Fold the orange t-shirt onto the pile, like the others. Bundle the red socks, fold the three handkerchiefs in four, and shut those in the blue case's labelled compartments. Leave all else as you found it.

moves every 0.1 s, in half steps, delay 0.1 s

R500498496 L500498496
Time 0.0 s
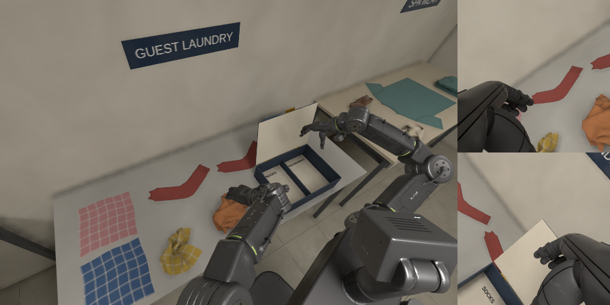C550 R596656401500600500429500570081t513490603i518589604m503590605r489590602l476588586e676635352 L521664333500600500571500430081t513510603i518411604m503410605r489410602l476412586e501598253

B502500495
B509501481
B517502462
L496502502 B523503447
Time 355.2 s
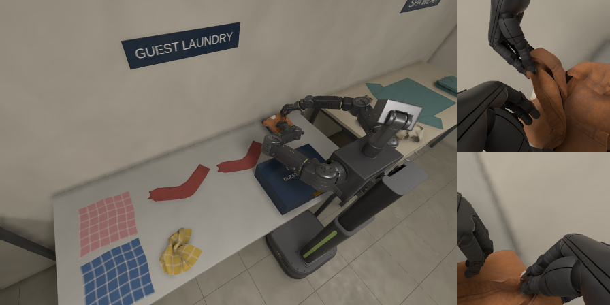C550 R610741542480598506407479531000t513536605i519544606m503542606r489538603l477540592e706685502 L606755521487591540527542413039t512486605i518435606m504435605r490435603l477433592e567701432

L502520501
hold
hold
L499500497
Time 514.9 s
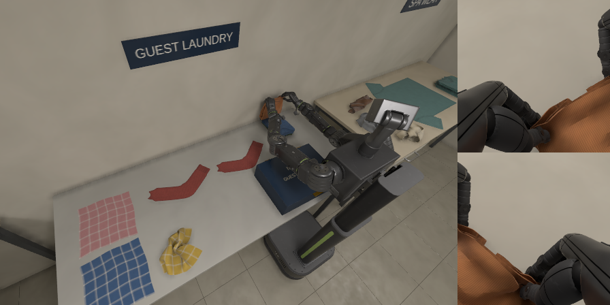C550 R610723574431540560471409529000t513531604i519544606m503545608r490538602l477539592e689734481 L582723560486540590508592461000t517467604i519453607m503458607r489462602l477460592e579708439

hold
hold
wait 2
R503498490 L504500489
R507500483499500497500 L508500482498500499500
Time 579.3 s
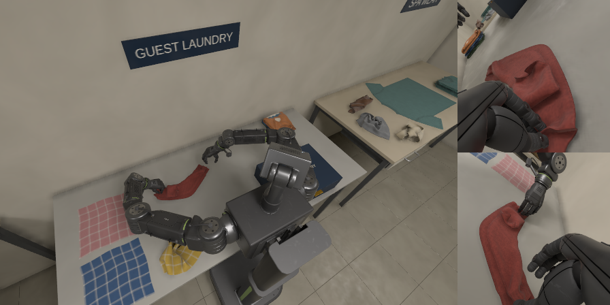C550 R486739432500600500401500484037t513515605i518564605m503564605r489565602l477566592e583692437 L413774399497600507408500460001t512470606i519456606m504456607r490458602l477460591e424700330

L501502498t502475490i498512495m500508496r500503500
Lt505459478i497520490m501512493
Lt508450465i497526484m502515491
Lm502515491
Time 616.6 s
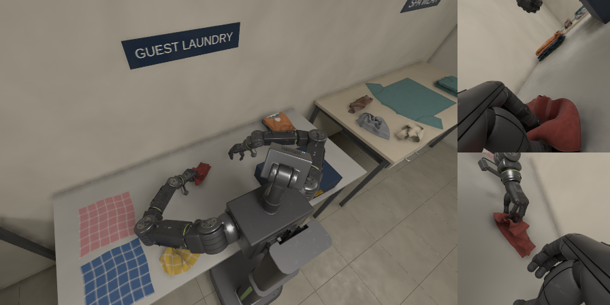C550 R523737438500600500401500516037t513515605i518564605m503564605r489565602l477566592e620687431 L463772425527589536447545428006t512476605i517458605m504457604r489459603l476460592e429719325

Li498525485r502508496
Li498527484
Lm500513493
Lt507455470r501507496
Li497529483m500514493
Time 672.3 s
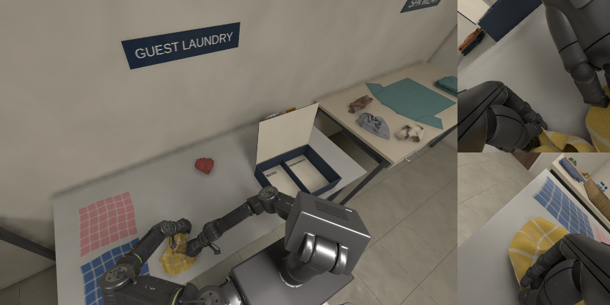C550 R472774317497600501409497458001t512529604i518539604m504545605r489539603l476541592e558708358 L460774342504600498424502434000t512457602i519456606m503459605r489462602l477460592e428686272

Rt501505500m500495500
Rt501506500m500495500
Rt501507500m500496500
hold
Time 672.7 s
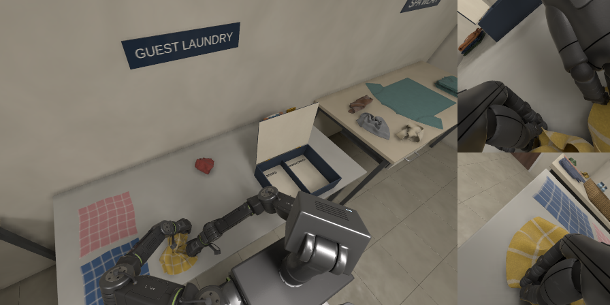C550 R472774316497600500409497458000t512532605i518540605m504540605r489538603l477540592e558708358 L460774342504600498424502434000t512457602i519456606m503459605r489462602l477460592e428686272

Rt501509499
Rt501508498i499499500m500498499
Rt502513496i499496499m500496498
Rt502516495i499492497
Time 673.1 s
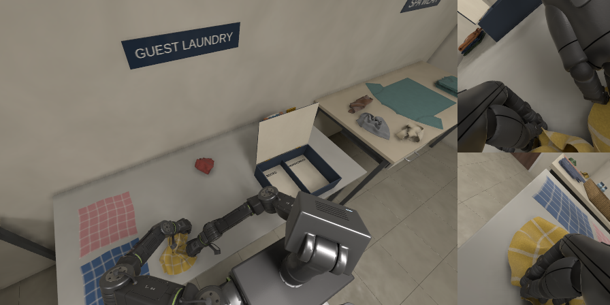C550 R472774317497600500409497458000t512535606i518542605m503539606r489538603l477540592e558708358 L460774342504600498424502434000t512457602i519456606m503459605r489462602l477460592e428686272

Rt502515495
hold
Rt502514495m501496498
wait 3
R504498500 L502494501
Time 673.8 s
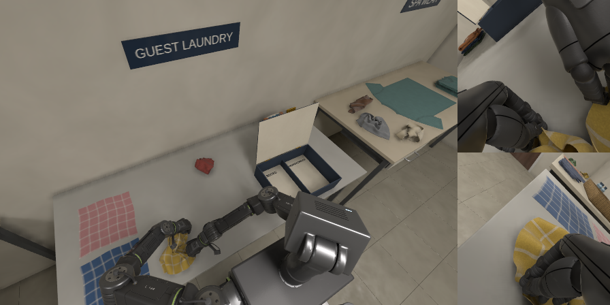C550 R472774316496600500409497458000t512538605i519540605m503539606r489538603l477540592e558708358 L460774342504600498424502434000t512457602i519456606m503459605r489462602l477460592e428686272

R504492500 L501486505
R503482502 L502478508
R504474500 L503472511
R506470501 L502470513
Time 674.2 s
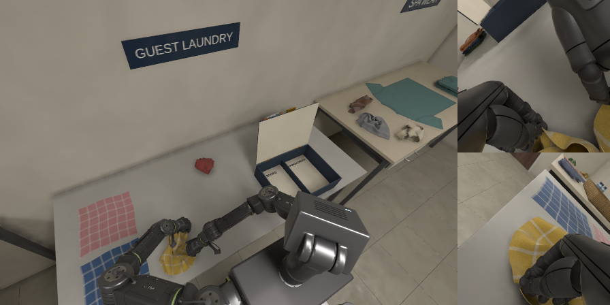C550 R472772317497600501409497458000t511538605i519540605m503539606r489538603l477540592e559707359 L460771344504600498424502434000t512457602i519456606m503459605r489462602l477460592e428685272

R506470501 L500470516
R508470502 L497470517
R508472502 L499472518
R508472502 L498472520
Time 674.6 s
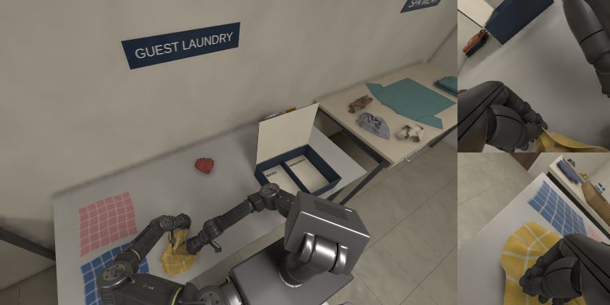C550 R473767317497600501409497458000t511538605i519540605m503539606r489538603l477540592e559706360 L459767346504600498424502434000t512457602i519456606m503459605r489462602l477460592e428683273

R508474502t501499500i499501500m500502499r500504500l500504500 L498472520e500486516
R508478502 L498476515
R506482501 L500480512
R504488500t501500499i500501500m500501500
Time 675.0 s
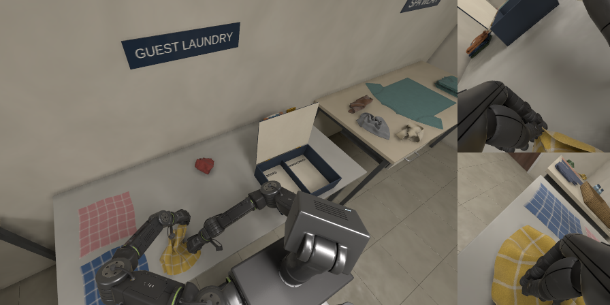C550 R474763318497600500409497458000t511536605i518541605m503541605r489541602l477543592e560704362 L459763350504600498424502434000t512457602i519456606m503459605r489462602l477460592e427681275

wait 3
Rt501503499
Rm500499500
hold
hold
Rt501502499
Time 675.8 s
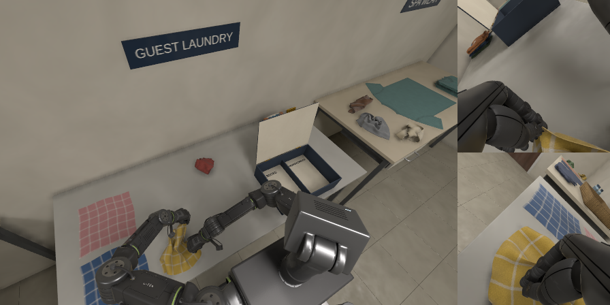C550 R474762318497600500409497458000t511535604i518540605m503541606r489542603l477544592e561703363 L459762350504600498424502434000t512457602i519456606m503459605r489462602l477460592e427680275

hold
hold
Rt501503499
Rt501504499
hold
hold
Rt501503499
hold
hold
hold
hold
hold
hold
hold
hold
hold
hold
hold
hold
Ri501502500
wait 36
Ri500501500
hold
hold
hold
hold
hold
hold
hold
hold
hold
hold
hold
hold
hold
hold
hold
hold
hold
hold
Ri501502500
hold
hold
hold
hold
hold
hold
R505500499500504500500t500501500i501504501m500501500r500502500l500501500
R507500500500508500500t500491501i501512503m499510501r500509500l498509501
R511500497500516500500t500480500i502522502m500521501r500517500l498518501
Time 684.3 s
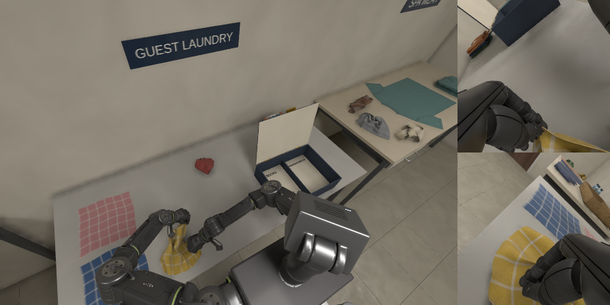C550 R475762318497600500408497460000t511534604i519542605m503543606r489544602l477546592e561704363 L459762350504600498424502434000t512457602i519456606m503459605r489462602l477460592e427680275

R514500496499520502500t501477500i500524501m501518500r500519500l499519500
R515502497499524502500i499519499m501514499r501514500
R515502497499524502500m501508499r500510500l501508499
R515502497499524502500t501498500i499504499l502505499e518522492
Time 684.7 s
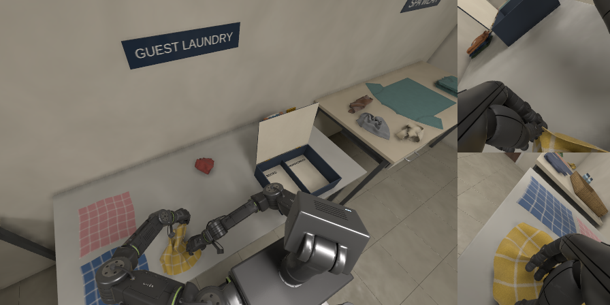C550 R477763318496600500404496473040t511512604i519566606m503563606r490563603l476565592e565708361 L459762350504600498424502434000t512457602i519456606m503459605r489462602l477460592e427680275

R515502497499524502500e518522489
R515502497499526502500i499499499e518522489
R515502497499526502500
R515502497499524502500
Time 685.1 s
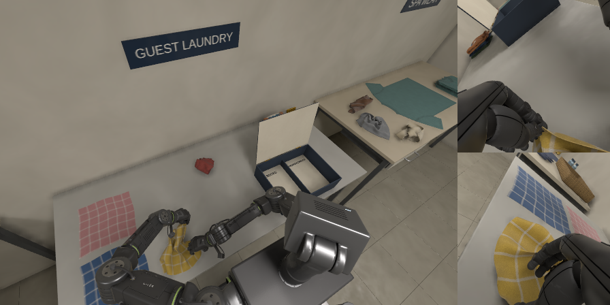C550 R479763317496600500401496486041t512512604i518566605m503566606r489566603l477568592e567711360 L459762350504600498424502434000t512457602i519456606m503459605r489462602l477460592e427680275

R514502496499524502500
R514502496500520500500
R511502497500516500500
hold
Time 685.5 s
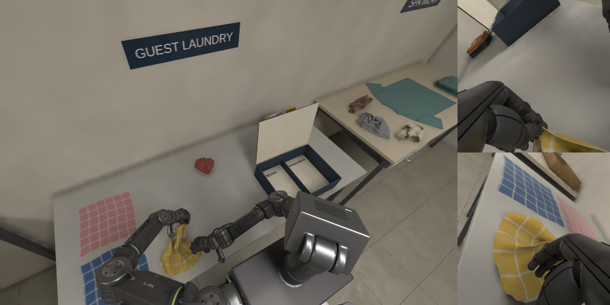C550 R481764317495600500400495501041t512512605i518566605m503566606r489566603l477568592e570716357 L459762350504600498424502434000t512457602i519456606m503459605r489462602l477460592e427680275

hold
hold
R503504499
R501510498
R501518498
